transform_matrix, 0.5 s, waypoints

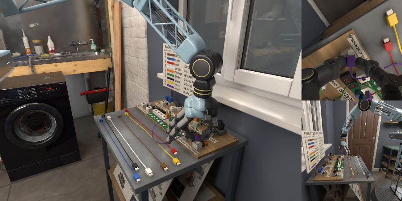R 763 -244 65, 3 10 -100, -85 52 2, 12, tips 0 -20 176, 30 106 171, 0 15 178, -30 105 171. Base. Camera 354 -707 447, 40 84 -36, 90 -44 -2
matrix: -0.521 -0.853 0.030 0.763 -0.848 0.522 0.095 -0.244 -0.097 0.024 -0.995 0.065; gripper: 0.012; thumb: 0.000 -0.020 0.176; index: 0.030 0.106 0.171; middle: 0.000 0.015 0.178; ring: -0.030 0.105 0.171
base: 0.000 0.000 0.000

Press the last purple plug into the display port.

matrix: -0.273 -0.960 0.063 0.763 -0.903 0.279 0.328 -0.220 -0.332 0.033 -0.943 0.067; gripper: 0.000; thumb: 0.000 -0.016 0.174; index: 0.030 0.106 0.170; middle: 0.000 0.008 0.175
